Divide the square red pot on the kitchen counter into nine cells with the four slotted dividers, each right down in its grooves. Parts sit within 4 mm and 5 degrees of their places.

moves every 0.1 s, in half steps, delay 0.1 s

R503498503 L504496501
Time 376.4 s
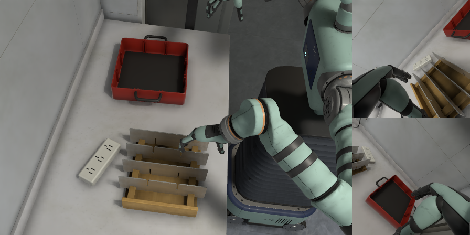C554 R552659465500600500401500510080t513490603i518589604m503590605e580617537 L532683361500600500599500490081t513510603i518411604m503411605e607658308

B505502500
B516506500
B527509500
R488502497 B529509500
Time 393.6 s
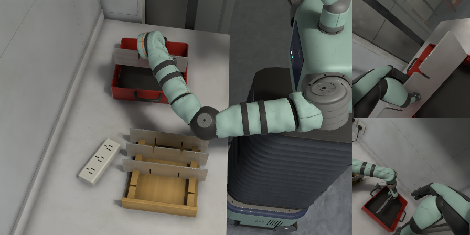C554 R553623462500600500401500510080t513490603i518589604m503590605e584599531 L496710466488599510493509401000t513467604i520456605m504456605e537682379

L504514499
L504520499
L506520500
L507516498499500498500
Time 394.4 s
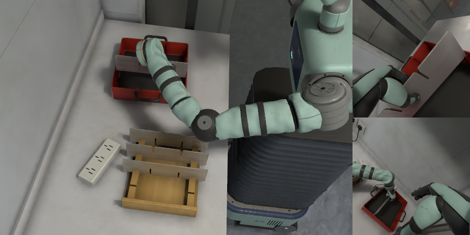C554 R553623462500600500401500510080t513490603i518589604m503590605e584599531 L497717466491599509492508401000t512467604i520456605m504456605e538685380

L500514500500500492500
L499516498500500494500
L501508498499500498500
L504500499
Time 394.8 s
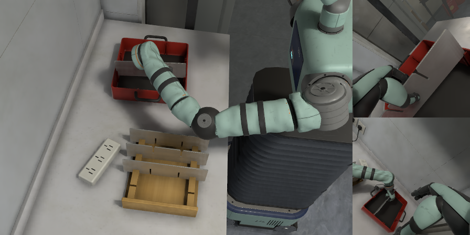C554 R553623462500600500401500510080t513490603i518589604m503590605e584599531 L496721466497600509492509401000t512467604i520456605m504456605e539686383

hold
hold
L504480499
L504462499
L506446500499500510500
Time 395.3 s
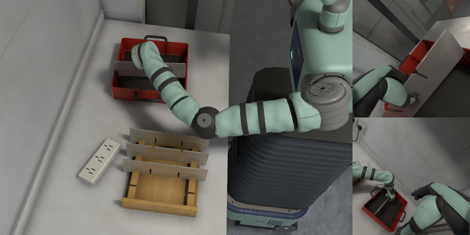C554 R553623462500600500401500510080t513490603i518589604m503590605e584599531 L496721466496600508492508401000t512467604i520456605m504456605e538686383

L508442500497500518500
L508456500497500520500
L508472500499500520500
L506486500499500512500
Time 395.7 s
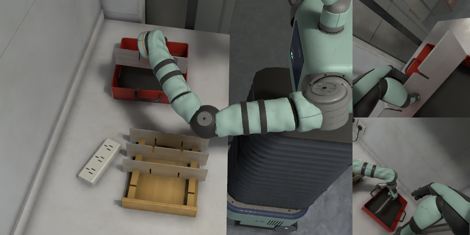C554 R553623462500600500401500510080t513490603i518589604m503590605e584599531 L497710466486599507491506401000t513467604i520456605m504456605e537681380

hold
hold
hold
L502498501503498497500
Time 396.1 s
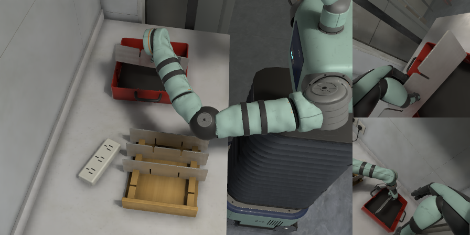C554 R553623462500600500401500510080t513490603i518589604m503590605e584599531 L497708466480598506491504400000t513467604i520456605m504456605e537681379

L500502500506496493500
L501506498
L501512498
L501516498
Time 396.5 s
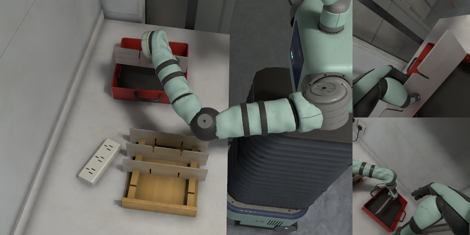C554 R553623462500600500401500510080t513490603i518589604m503590605e584599531 L497710466483598508493507401000t513467604i520456605m504456605e537682379

L502520499
L506520500
L508516500501500498500t500489497i499505499
L506510500499500496500
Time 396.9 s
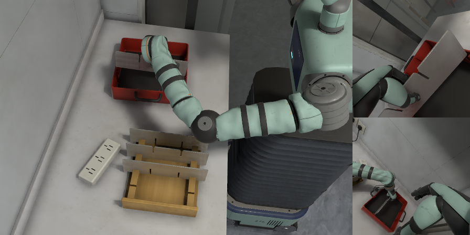C554 R553623462500600500401500510080t513490603i518589604m503590605e584599531 L497715466483598508493507401000t513467604i520456605m504456605e538685379

L502508499498500491500
L500508500499500489500
L500510500500500492500
L500512500500500494500
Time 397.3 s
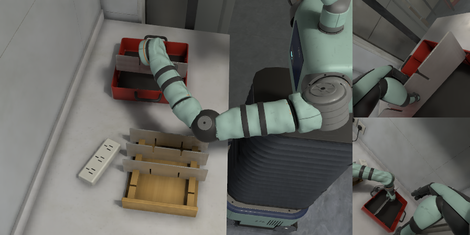C554 R553623462500600500401500510080t513490603i518589604m503590605e584599531 L497718466489599508494507400000t512467604i520456606m504456605e538685380

L499514498499500496500
L501508498
hold
hold
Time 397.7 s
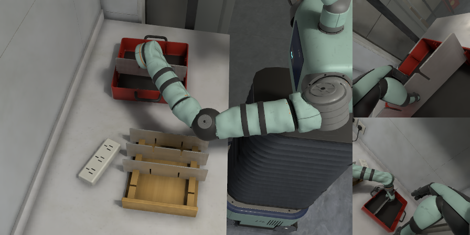C554 R553623462500600500401500510080t513490603i518589604m503590605e584599531 L496721466493599507494507400000t512467604i520456606m504456605e539687382

hold
L502508499
L502520499
L502528499
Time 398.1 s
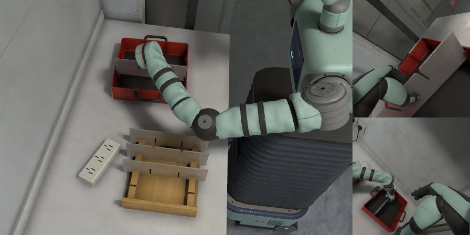C554 R553623462500600500401500510080t513490603i518589604m503590605e584599531 L496722466493599507494507400000t512467604i520456606m504455605e539687382

L502530501500500500500t502489496i498506498
L502526501
L502518499
L502510499
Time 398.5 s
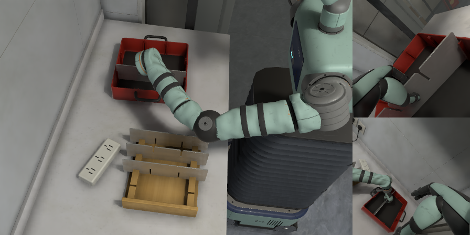C554 R553623462500600500401500510080t513490603i518589604m503590605e584599531 L496729467493599507494507400000t512467604i520456606m504455605e540690383

L502504499t501492497i499504498m500504498
Lt500497499i500501499m500501499
Lt500501500i500499500m500499500
Lt500501500i500499500m500499500
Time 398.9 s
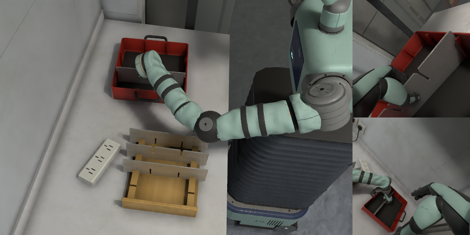C554 R553623462500600500401500510080t513490603i518589604m503590605e584599531 L496731466493599507494507400000t512467604i519456606m504455605e541691383

Lt500502500i500498500m500498500
L502496499t500502500i500497500m500497500
Lt500505500i500493500m500494500
Lt501505500
hold
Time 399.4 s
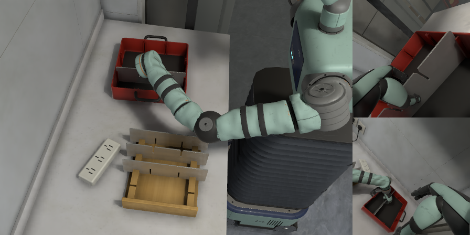C554 R553623462500600500401500510080t513490603i518589604m503590605e584599531 L496731466493599507494507400007t512471605i519451606m505451605e541691383

L502494499i500499500m501499500
L502480499t500505500i500496500m501495500
L502464499t500504500
L502444499
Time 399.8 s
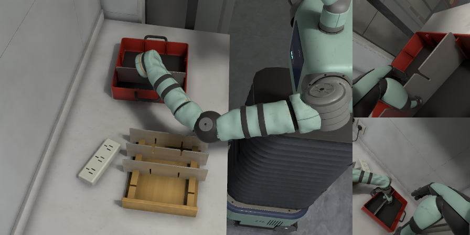C554 R553623462500600500401500510080t513490603i518589604m503590605e584599531 L496730466493599507494507400015t513475605i520447606m505447605e541691383

L502430499
L504436485
L506450469
L511468445499502502500
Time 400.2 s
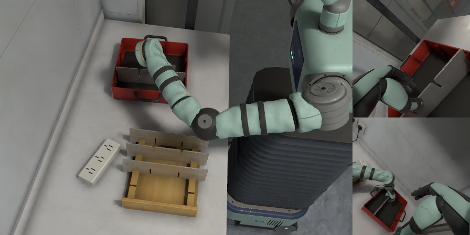C554 R553623462500600500401500510080t513490603i518589604m503590605e584599531 L497717465493599507494507400022t513478605i520444606m505443605e538685380

L516482424
L518492408497502503500
L521496398497502503500
L522498394497502503500
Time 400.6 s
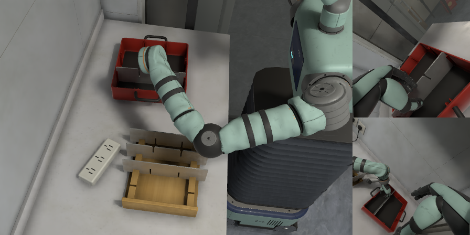C554 R553623462500600500401500510080t513490603i518589604m503590605e584599531 L499713450490599507493506400022t513478605i520444606m505443605e540685365

L520500394497502503500
L520500396497502503500
L520498396497502503500
L520498394497502503500
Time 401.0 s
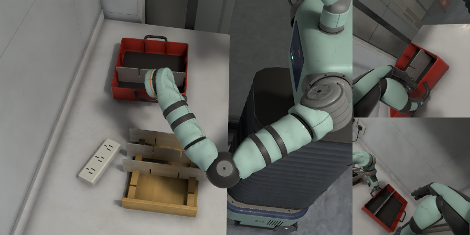C554 R553623461500600500401500510080t513490603i518589604m503590605e584599531 L504713427486599505492504400022t513478605i520444606m505443605e548685345

L522500394497502503500
L522500394498502501500
L520500396497502503500
L518498403497502503500
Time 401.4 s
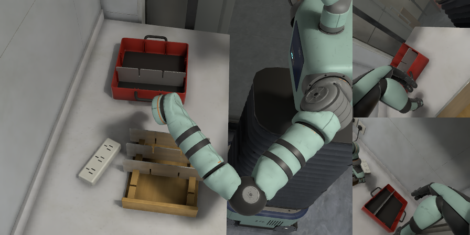C554 R553623461500600500401500510080t513490603i518589604m503590605e584599531 L508713404483598504490502401022t513478605i520444606m505443605e560682327

L517498413498502501500
L514498433498502501500
L510498455
L506498477
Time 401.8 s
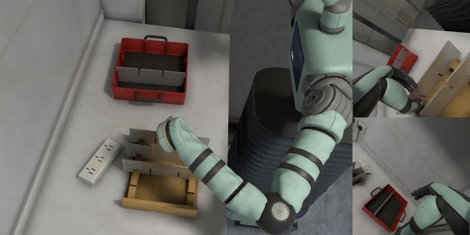C554 R553623461500600500401500510080t513490603i518589604m503590605e584599531 L511713385481598503489501401022t513478605i520444606m505443605e571678317

hold
hold
hold
hold
hold
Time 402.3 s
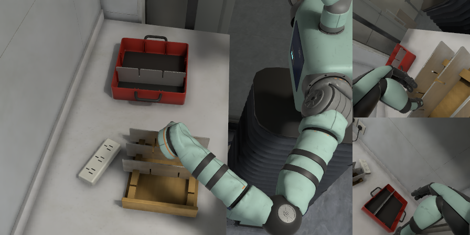C554 R553623461500600500401500510080t513490603i518589604m503590605e584599531 L512713382481598503489501401022t513478605i520444606m505443605e573677316

L501498502
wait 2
L503496503
hold
L502498501
L502512501499500502500
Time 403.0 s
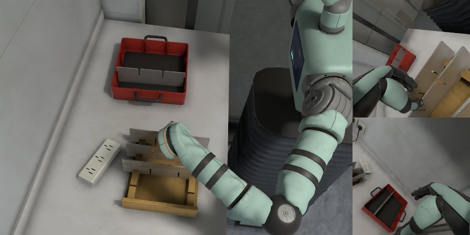C554 R553623461500600500401500510080t513490603i518589604m503590605e584599531 L512713382481598503489501401022t513478605i520444606m505443605e573677316

L501528502t500498500i500502500m500502500
L503538503t500496499i500502499
L504542501498498501500t500498500i500502500
L501536502t500499500
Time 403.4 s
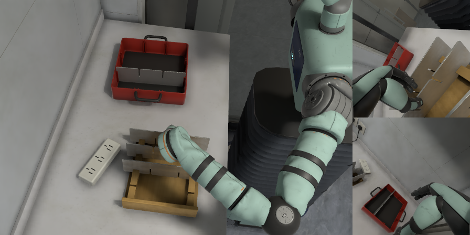C554 R553623461500600500401500510080t513490603i518589604m503590605e584599531 L512719382480598503489500401019t513476604i519445605m505445605e574680316

L502524501t500496499i500502499m500502499
L504510501t500500501i500501500m500501500
Lt500497500i500502500m500502500
L501498502t500501500i501500500m500501500
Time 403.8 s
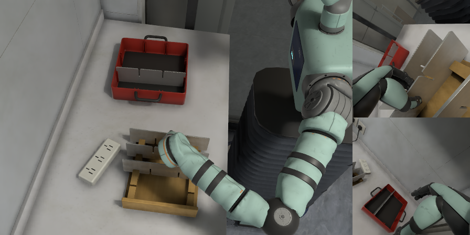C554 R553623461500600500401500510080t513490603i518589604m503590605e584599531 L512725382480598502489499401014t513473604i519447605m505446605e575684317

Lt500497499i500501500m500501500
Lt501493498i500502499m500503499
Lt500497500i500503500m500504500
Lt500498501i500504501m500504501
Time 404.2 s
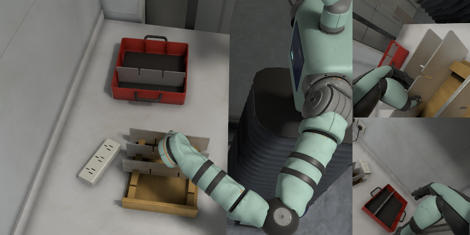C554 R553623461500600500401500510080t513490603i518589604m503590605e584599531 L512725382480598502489499401010t513471604i520448605m505448605e575684317

Lt499499501i500503501m500504501
Lt500497500i500505500m500505500
Lt500496500i500507500m500506500
Lt500496500m500505499
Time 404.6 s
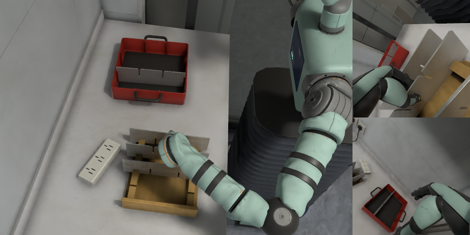C554 R553623461500600500401500510080t513490603i518589604m503590605e584599531 L512725382480598502489499401003t513468604i520452606m505453606e575684317

Lt500498499i500501499m500501499
Lt501493497i499502498m499502498
Lt501489495i499503497m499504497
hold
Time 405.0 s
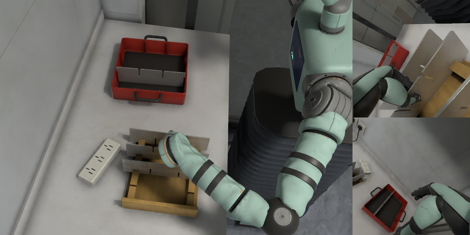C554 R553623461500600500401500510080t513490603i518589604m503590605e584599531 L512725382480598502489499401000t513468605i520456606m505455605e575684317

Lt501488496i499505497m500505498
hold
L504494501
L504490501
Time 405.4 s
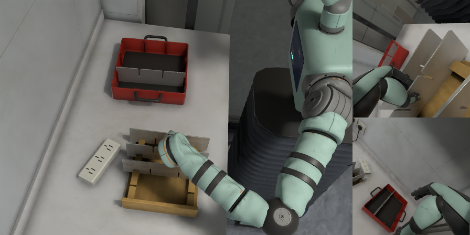C554 R553623461500600500401500510080t513490603i518589604m503590605e584599531 L512725382480598502489499401000t513466604i520455605m506455605e575684317

L502484501
L501464502
L501442502
L504422501
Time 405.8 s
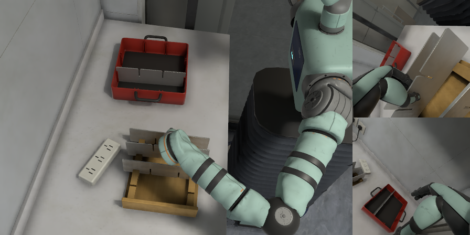C554 R553623461500600500401500510080t513490603i518589604m503590605e584599531 L512720382480598502489499401000t513466604i521455605m506455605e574682316

L504410501
L503420503
L501440502
L502464501
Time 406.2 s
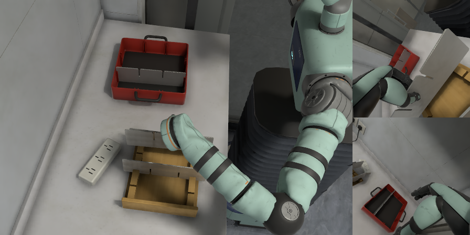C554 R553623461500600500401500510080t513490603i518589604m503590605e584599531 L512704382479598501489499401000t513466604i521455605m506455605e573672315

hold
hold
hold
L500490516
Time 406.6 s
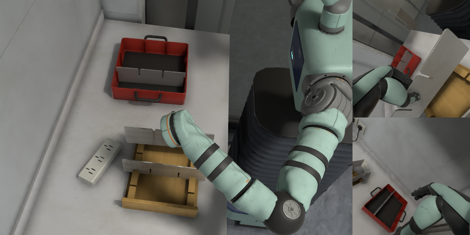C554 R553623461500600500401500510080t513490603i518589604m503590605e584599531 L512701382480598502489499401000t513466604i521455605m506455605e572670315

L498484537502500501500
L497484559501500502500
L494486577501500504500
L490490593503498505500
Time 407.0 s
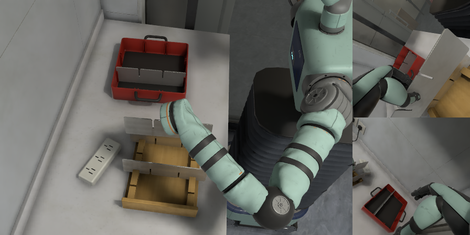C554 R553623461500600500401500510080t513490603i518589604m503590605e584599531 L511699392479598502489500401000t513466604i521455605m506455605e567671318

L490492601503498505500
L491494605503500505500
L493494606503500505500
L493496606503498505500
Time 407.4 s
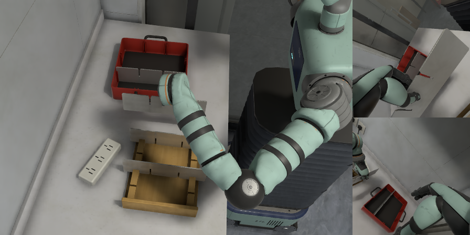C554 R553623461500600500401500510080t513490603i518589604m503590605e584599531 L508699413476597503490501401000t513466604i521455605m506455605e555675330

L491496605503498505500
L491494605505498505500e456518586
L491494605504498507500m499507497
L491496605
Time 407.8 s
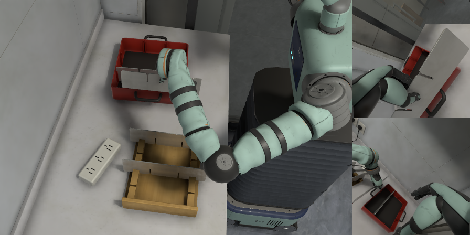C554 R553623461500600500401500510080t513490603i518589604m503590605e584599531 L505699436473596504491502400000t513466604i521455605m506455605e544677347

L491496605503500505500
L491496603504498507500
L491496603
L491500603503500505500
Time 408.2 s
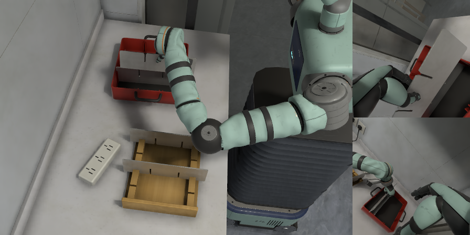C554 R553623462500600500401500510080t513490603i518589604m503590605e584599531 L502699459470595505492503400000t513466604i521455605m505456606e537677367

L491508603505500505500
L491516595505498505500
L492520583503498505500
L496518561503498505500
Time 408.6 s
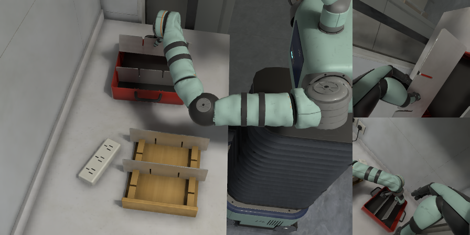C554 R553623462500600500401500510080t513490603i518589604m503590605e584599531 L499702481468594507492504400000t513466604i521455605m505456606e536677387

L498512539
L499504518
L501498504501500502500
hold
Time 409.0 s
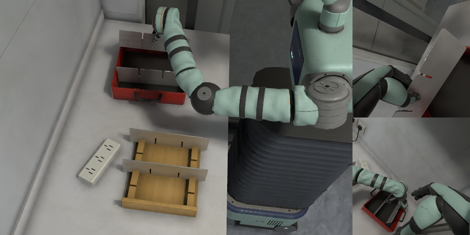C554 R553623462500600500401500510080t513490603i518589604m503590605e584599531 L498704489466594507493505400000t513466604i521455605m505456606e538677397

hold
hold
hold
L503496497
L502494494
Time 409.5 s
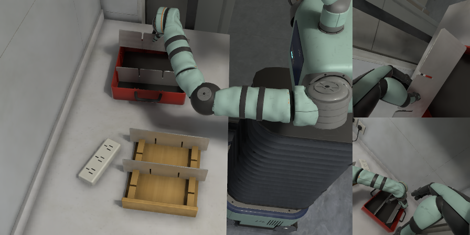C554 R553623462500600500401500510080t513490603i518589604m503590605e584599531 L498704489466594507493505400000t513466604i521455605m505456606e538677397

hold
hold
L504496499
hold
L502500499501504502500
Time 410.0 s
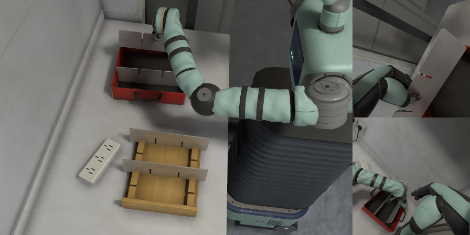C554 R553623462500600500401500510080t513490603i518589604m503590605e584599531 L498704488466594507493505400000t513466604i521455605m505456606e538677396

L503506497503508503500
L505510497503508503500
L505510497
L502510499
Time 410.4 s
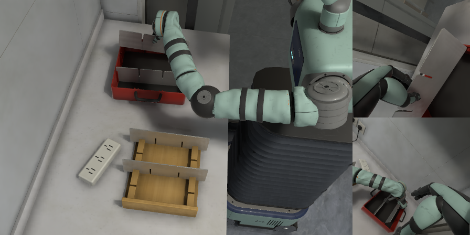C554 R553623462500600500401500510080t513490603i518589604m503590605e584599531 L498706488465593510489507401000t513466604i521455605m505456606e538679395

L502516499
L505520497
L505518497501500498500
L505512497501500496500
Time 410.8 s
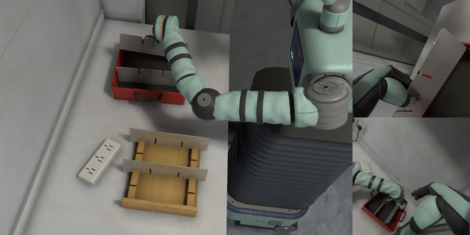C554 R553623462500600500401500510080t513490603i518589604m503590605e584599531 L498710488465593511488507401000t513466604i521455605m505456606e539682395

L504508499500500494500
L501508498500500492500
L499508498501500490500
L498512499500500492500
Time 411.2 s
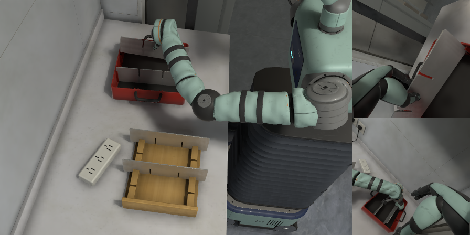C554 R553623462500600500401500510080t513490603i518589604m503590605e584599531 L498714488469594511488508401000t513466604i521455605m505456606e539683396

L498514499500500494500
L499512498499500496500
hold
hold
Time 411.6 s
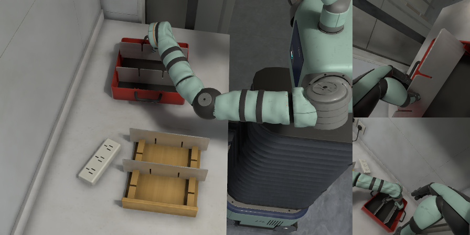C554 R553623462500600500401500510080t513490603i518589604m503590605e584599531 L497717488474596511489508401000t513466604i520455605m505456606e540684398

hold
L502508499
L502520499
L502528499
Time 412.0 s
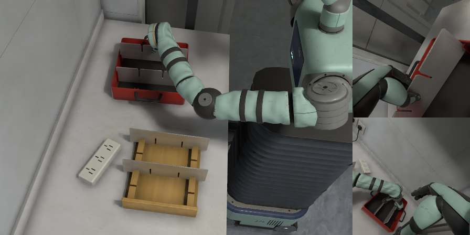C554 R553623462500600500401500510080t513490603i518589604m503590605e584599531 L497719488474596511489508401000t513466604i520455605m505456606e540684398

L502532499
L502528499
L503518497
L502508499
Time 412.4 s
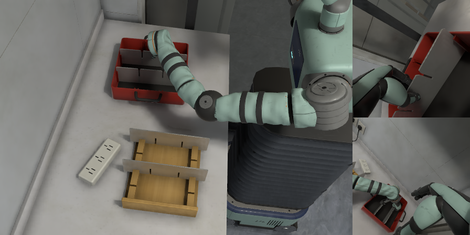C554 R553623462500600500401500510080t513490603i518589604m503590605e584599531 L497726488474596510489508401000t513466604i520455605m505456606e542688399

L502504499t501492497i499504498m500505497
Lt500497499i500501499m500502499
Lt500501500i500499500m500499500
Lt500501500i500499500m500498500
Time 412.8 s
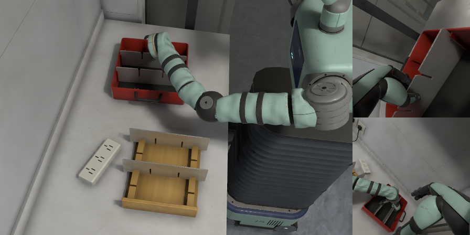C554 R553623462500600500401500510080t513490603i518589604m503590605e584599531 L497728488474596511489508401000t513467604i521455605m505455605e542689399

L502496499t500502500i500498500m500498500
Lt500502500i500497500m500497500
Lt500505500i500494500m500493500
hold
Lm500496500
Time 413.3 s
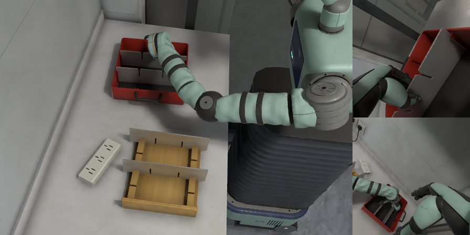C554 R553623462500600500401500510080t513490603i518589604m503590605e584599531 L497728488474596510489508401007t513470604i521451605m505451605e542689399

Lt500502500i499498500
L501484498t500505500i499495500m500496500
L502468499
L502454499
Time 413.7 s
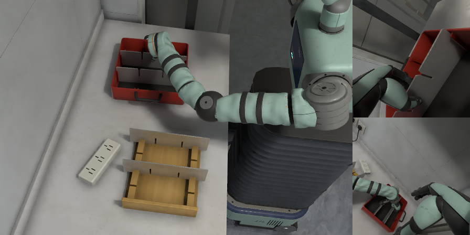C554 R553623462500600500401500510080t513490603i518589604m503590605e584599531 L497727488474596510489508401016t513475604i520446605m505446605e542688399

L503444497
L505448483
L505458466499500498500
L505472443499500496500
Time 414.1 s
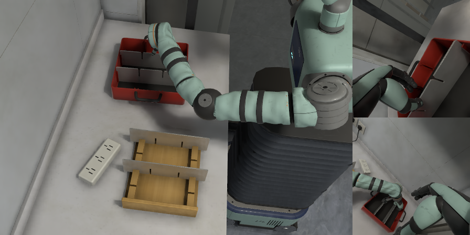C554 R553623462500600500401500510080t513490603i518589604m503590605e584599531 L498716487474596510489508401022t512478604i520443605m505443605e540684397

L508484423499500496500
L511492406498502493500
L511496395496502493500
L512498393496500493500
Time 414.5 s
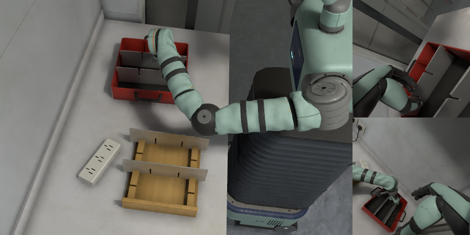C554 R553623462500600500401500510080t513490603i518589604m503590605e584599531 L499713472477597510489507401022t512478604i520443605m505443605e538685382

L512498393496500491500
L512500393496500491500
L510500391496502493500
L510498393496502493500
